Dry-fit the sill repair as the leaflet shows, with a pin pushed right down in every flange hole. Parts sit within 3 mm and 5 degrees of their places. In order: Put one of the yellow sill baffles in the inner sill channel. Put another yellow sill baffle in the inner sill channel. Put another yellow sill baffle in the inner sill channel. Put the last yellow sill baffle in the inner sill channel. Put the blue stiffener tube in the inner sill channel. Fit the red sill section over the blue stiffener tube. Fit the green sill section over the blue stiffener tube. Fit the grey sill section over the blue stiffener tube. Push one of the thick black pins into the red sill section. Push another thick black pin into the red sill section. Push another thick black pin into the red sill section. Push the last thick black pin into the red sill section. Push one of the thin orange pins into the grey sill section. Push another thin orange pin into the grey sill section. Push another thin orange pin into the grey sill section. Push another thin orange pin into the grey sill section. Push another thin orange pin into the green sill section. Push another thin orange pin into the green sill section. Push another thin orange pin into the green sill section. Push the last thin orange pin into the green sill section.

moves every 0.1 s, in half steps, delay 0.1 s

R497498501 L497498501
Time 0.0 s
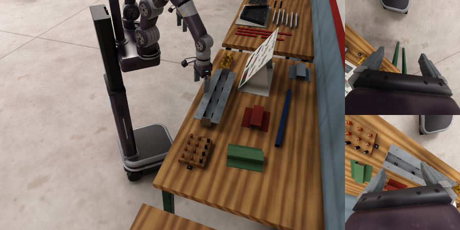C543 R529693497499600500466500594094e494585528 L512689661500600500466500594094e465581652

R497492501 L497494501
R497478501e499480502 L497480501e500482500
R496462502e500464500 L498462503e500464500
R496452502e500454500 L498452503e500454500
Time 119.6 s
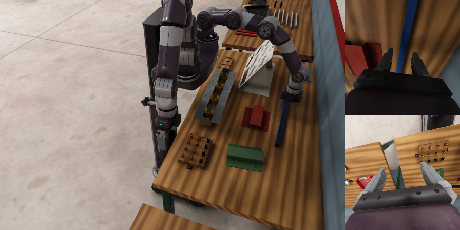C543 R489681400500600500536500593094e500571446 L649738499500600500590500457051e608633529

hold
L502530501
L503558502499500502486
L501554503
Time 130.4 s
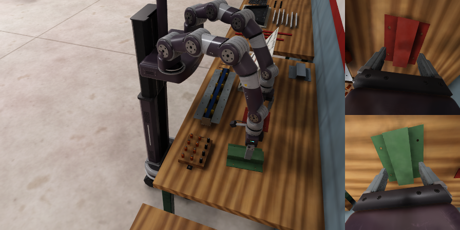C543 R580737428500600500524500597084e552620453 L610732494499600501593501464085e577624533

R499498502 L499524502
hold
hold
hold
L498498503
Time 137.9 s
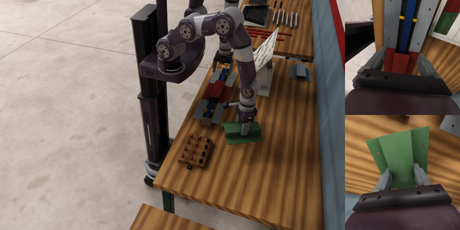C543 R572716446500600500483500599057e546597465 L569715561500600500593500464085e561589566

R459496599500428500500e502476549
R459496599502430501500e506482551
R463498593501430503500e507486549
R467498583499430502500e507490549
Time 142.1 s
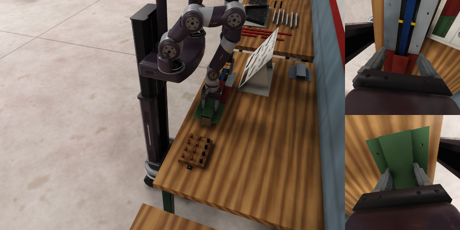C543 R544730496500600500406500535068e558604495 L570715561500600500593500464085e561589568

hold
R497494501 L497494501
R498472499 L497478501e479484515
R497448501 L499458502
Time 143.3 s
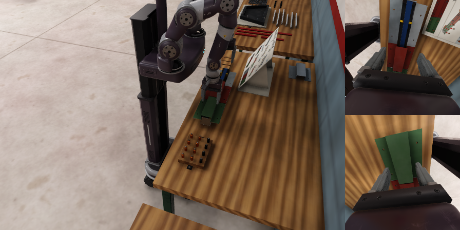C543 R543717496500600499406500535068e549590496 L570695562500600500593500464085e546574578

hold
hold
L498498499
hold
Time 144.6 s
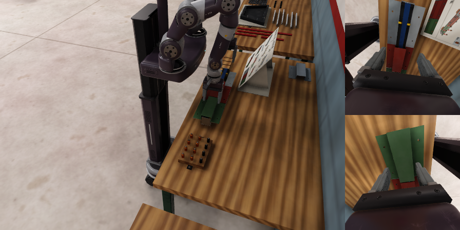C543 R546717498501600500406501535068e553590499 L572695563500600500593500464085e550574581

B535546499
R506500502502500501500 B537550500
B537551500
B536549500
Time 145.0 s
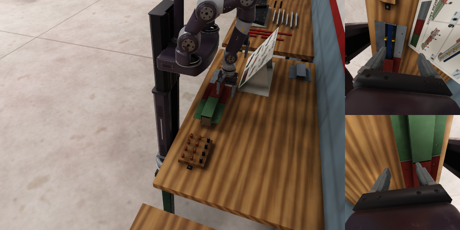C543 R568717512500600500406500535068e573590511 L594695577500600500593500464085e570574593

B533544499
B527537500
B521528500
B513517500
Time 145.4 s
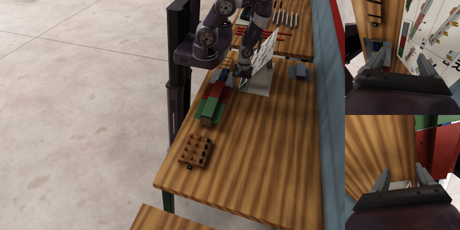C543 R589717525500600500406500535068e593590524 L615695590499600500593500463085e590574606

hold
hold
hold
hold
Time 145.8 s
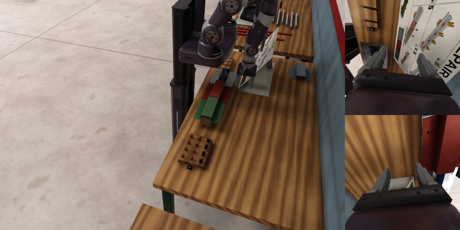C543 R593717527500600500406500535068e598590526 L619695592500600500593500463085e595574609

hold
L504496505
Re498500499 L502472504e486480510
L504442500
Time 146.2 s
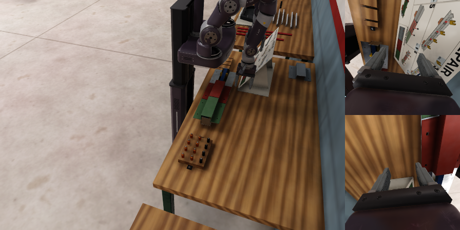C543 R592717527500600500406500535068e598590526 L619695592500600500593500463085e595574609

L525416502
L554410508
R497498501 L593440514
L624478517502498501500
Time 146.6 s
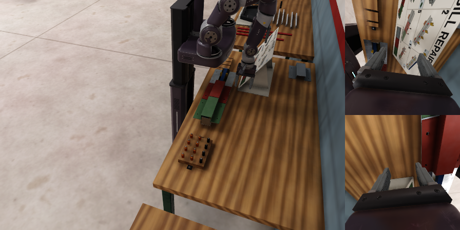C543 R592717527500600500406500535068e598590527 L625679593500600499593500463085e588567616

L639498519
L642500518
L636500520
L634500520
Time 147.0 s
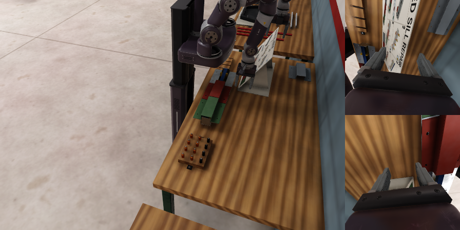C543 R593717527500600500406500535068e598590527 L656676597498600500593501464085e610573613

L635502521500498496500
L632512519
L615544516
L594576512
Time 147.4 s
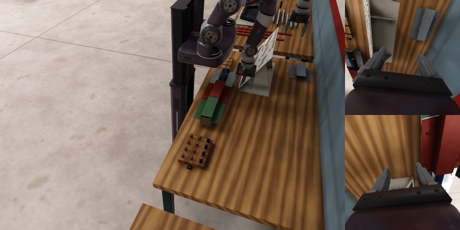C543 R592717527500600500406500535068e598590527 L681677601499600500593501465085e625581612

L574596511499498497500
L558604508
L550606508
L545608507
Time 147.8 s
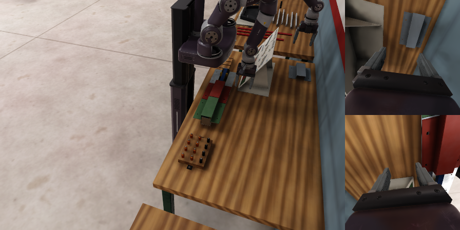C543 R592717527500600500406500535068e598590527 L698696603498600499594501465085e642600612

L545610507
L546608505
L539600506
Re498500499 L530588505e528594501
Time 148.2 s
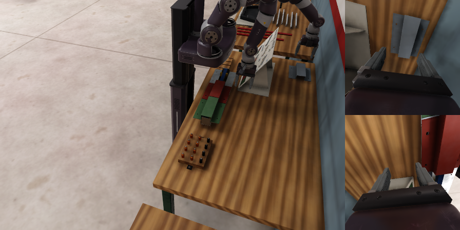C543 R592717527500600500406500535068e598590527 L709719605499600499594501465085e652623612

L518572502e521574501
Re502500501 L504556500
L500530500
hold
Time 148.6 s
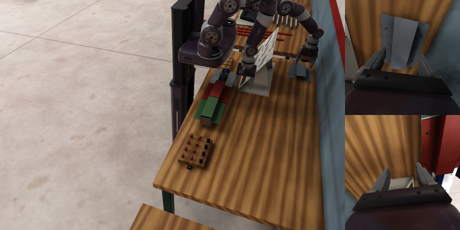C543 R592717527500600500406500535068e597590527 L713735605499600499594501465085e656639613

hold
L496500500
hold
hold
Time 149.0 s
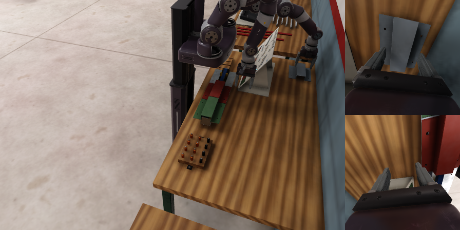C543 R592717527500600500406500535068e598590527 L713737606500600499594500465085e656641613

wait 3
L497496498
hold
hold
L498496499
hold
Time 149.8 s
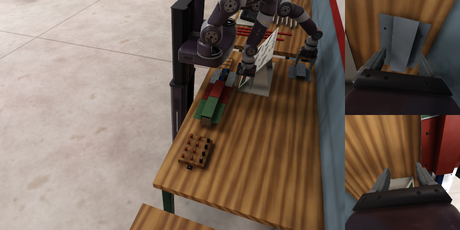C543 R592717527500600500406500535068e598590527 L713737605500600499594500465085e656640613

hold
L491502499
L488510497502498501500
L491524499
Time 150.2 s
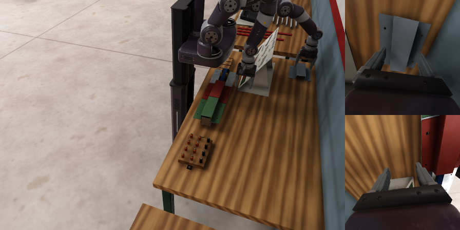C543 R592717527500600500406500535068e598590527 L712737605500600500594500466085e656641612

L496534500501500498487
L497532501
L498522499
hold
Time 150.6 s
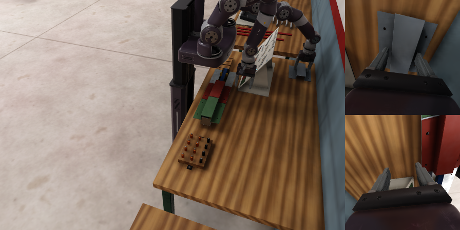C543 R592717527500600500406500535068e598590527 L712743605500600500594500466072e655646612

L497500501
L497498501500500500460
L497498501500500500460
L498498499500500500490
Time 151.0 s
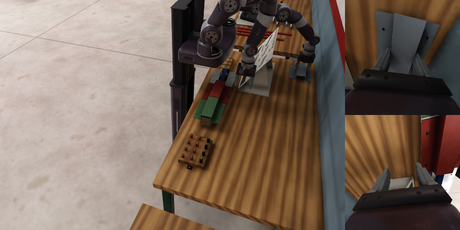C543 R592717527500600500406500535068e598590527 L712745605500600500594500466057e655648612

L497498501500500500490
L496494500500500500490
L496474500
L497448501
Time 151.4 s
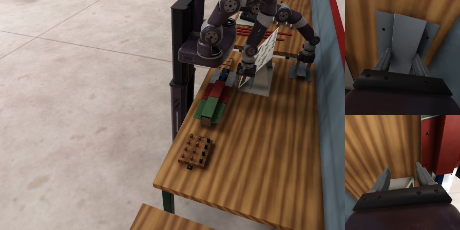C543 R592717527500600500406500535068e598590527 L712745605500600500594501466057e655648612

L494418501
L486398503
L477390507
L470392510
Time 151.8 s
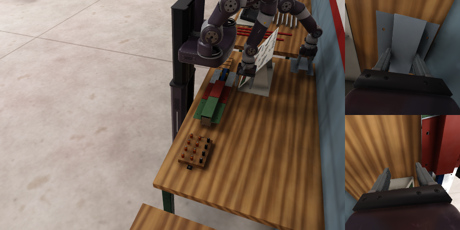C543 R592717527500600500406500535068e598590527 L711730605500600500594500466057e655631612

L464394513
L461398513
L461398513
L461398513
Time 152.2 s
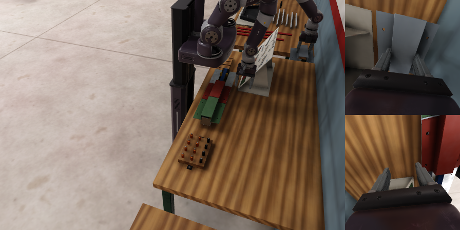C543 R592717527500600500406500535068e598590527 L704709608500600500594500466057e649609614

L460398515
L457398516
L457400516
L457404516
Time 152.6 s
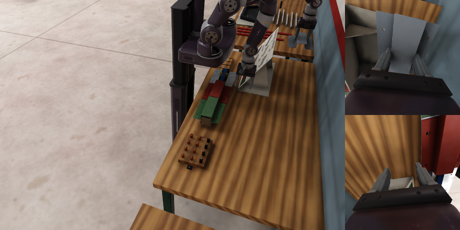C543 R592717527500600500406500535068e598590527 L696688611500600500594500466057e639591616

L465422514
L476444508
L488470504
L494488501
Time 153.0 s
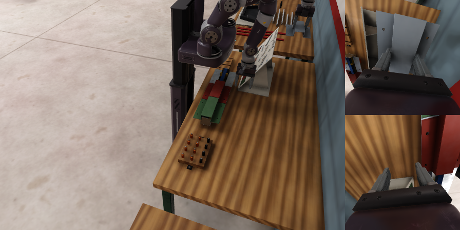C543 R592717527500600500406500535068e598590527 L689671614500600500594500466057e628580618

hold
hold
B499499500
B493498500
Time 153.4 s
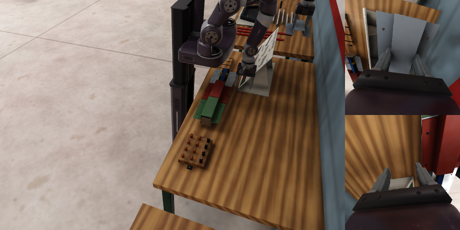C543 R593717527500600500406500535068e598590527 L689671614499600500594501466057e628580618

B482495500
B470492500
B458489501
B449486501
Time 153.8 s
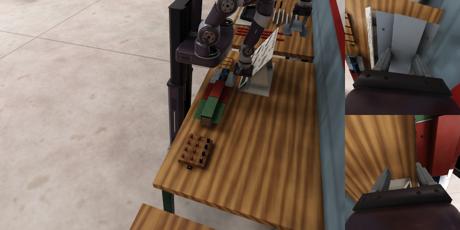C543 R586717528499600500406499535068e590590527 L683672615499600500594501466057e621579619

B443484500
B439484500
B439484501
B441484501
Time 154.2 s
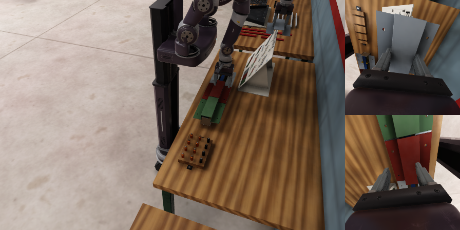C543 R557717531500600500406500535068e559590531 L653671618500600500594500466057e590580623

B446486501
B454488500
B464490500
B476493500
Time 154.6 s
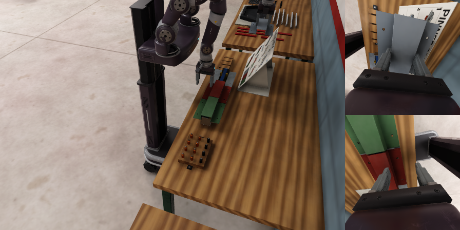C543 R536717533500600500406500535068e542590533 L632671621500600500594500466057e573580625

B489497500
hold
hold
hold
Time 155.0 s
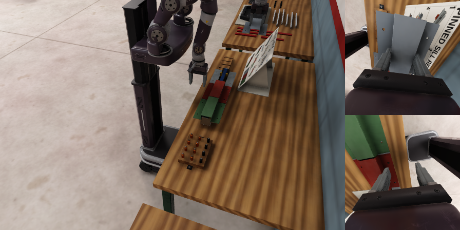C543 R529717534500600500406500535068e535590533 L626671621500600500594500466057e566580625

hold
hold
hold
hold
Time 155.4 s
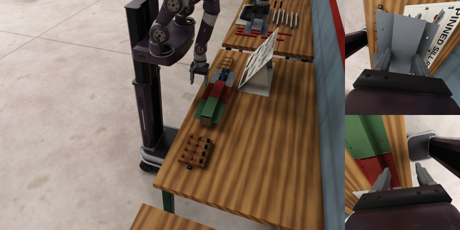C543 R531717534500600500406500535068e536590533 L627671621500600500594501466057e566580625

hold
L487512483
L470528465
L450546445
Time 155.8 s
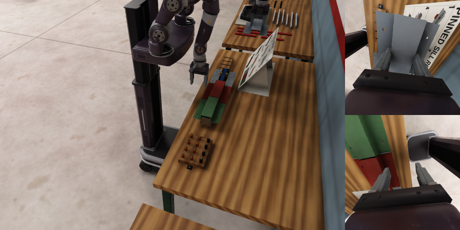C543 R531717534500600500406500535068e536590533 L625674619499600500594501466057e565580623

L439558428500502500500
L432568420
L432570417498502499500
L433570418
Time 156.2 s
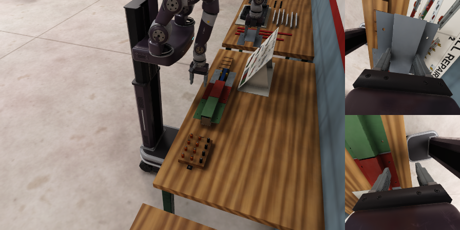C543 R530717534500600500406500535068e536590533 L613687604500600501594501465057e564582614

L433570418
L432570420
L432570420497502501500
L440564427
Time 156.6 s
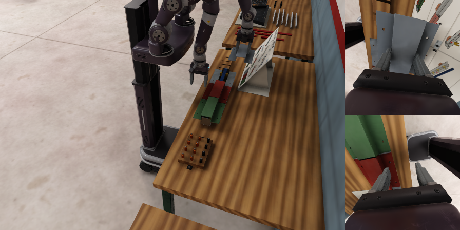C543 R530717534500600500406500535068e536590533 L601701588500600501594500465057e564586605

L450554438
L464544456
L477534473
L489518488
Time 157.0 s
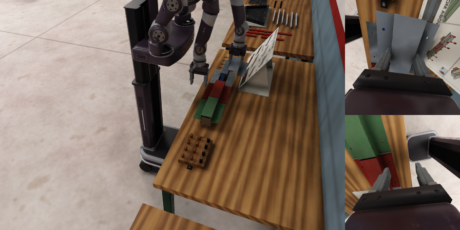C543 R530717533500600500406500535068e536590533 L590714575500600500593500464057e564594593

hold
hold
hold
L497496501
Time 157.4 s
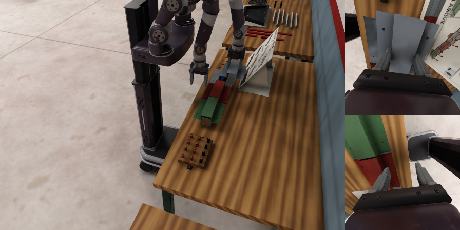C543 R530717534500600500406500535068e536590533 L589717573500600500593500464057e564596592

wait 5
L498498503
hold
hold
L499496502
hold
hold
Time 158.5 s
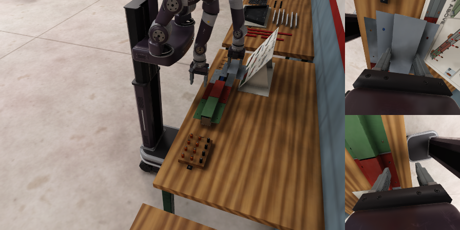C543 R530717534500600500406500535068e536590533 L589717574500600500593500464057e564596592

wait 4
L468500501
L440504502
L428506502
L435506502
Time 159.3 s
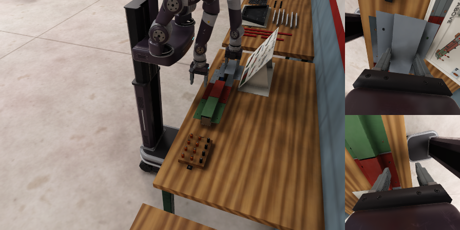C543 R531717534500600500406500535068e536590533 L583718574500600500593500464057e562595591

L461506502
L486508503
L499510502
L500514500
